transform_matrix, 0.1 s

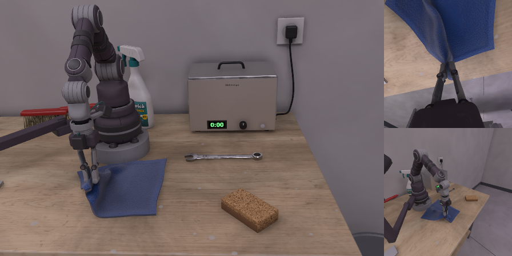R 207 -187 89, 0 -1 -100, 72 69 -1, 4. Camera 871 -451 497, -70 58 -41, 66 75 -5
matrix: -0.691 0.722 0.000 0.207 0.722 0.691 -0.008 -0.187 -0.005 -0.006 -1.000 0.089; gripper: 0.004

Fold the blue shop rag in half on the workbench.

matrix: -0.846 0.533 0.005 0.240 0.533 0.846 0.000 -0.158 -0.004 0.003 -1.000 0.089; gripper: 0.000
